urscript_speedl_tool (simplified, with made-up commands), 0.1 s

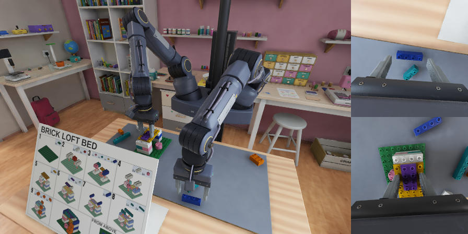R -132 463 631, 0 100 0, -92 0 40, 42. L 51 501 357, 0 100 0, -95 0 30, 77. Base. Camera 557, 0 51 86, 100 0 0

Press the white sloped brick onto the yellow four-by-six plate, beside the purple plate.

right: speedl(in_tool([-0.027, 0.011, -0.060, 0.00, 0.00, -0.17]), a=5)
right: rq_move(150)
left: speedl(in_tool([0.000, 0.000, 0.000, 0.00, 0.00, 0.00]), a=5)
left: rq_move(77)
set_base([0.000, 0.000, 0.00])
